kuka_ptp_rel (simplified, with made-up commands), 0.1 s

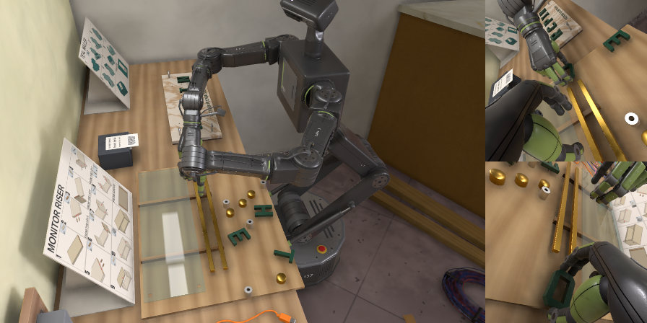R joints 86 5 -90 78 87 -52 -2, 478 156 34, 0 0 -100, 27 96 0, 55, tips 15 10 125, 24 80 125, 6 80 125, -10 40 66, -22 39 60. L joints 88 60 -78 71 122 -91 -75, 490 347 112, -1 -1 -100, -1 100 -1, 50, tips 15 -14 124, 24 -79 125, 7 -79 125, -10 -40 66, -21 -39 60. Torso joints 324. Base. Camera 569 1260 984, -18 -74 -65, -98 22 1

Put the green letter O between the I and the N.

R: GRIP(39.7)
R: SET_thumb({thumb_x 0.5, thumb_y 9.2, thumb_z -1.0})
R: SET_index({index_x -0.1, index_y -4.5, index_z -0.5})
R: SET_middle({middle_x 0.0, middle_y -1.1, middle_z -0.9})
R: SET_ring({ring_x 0.0, ring_y -0.5, ring_z -1.2})
L: GRIP(49.6)
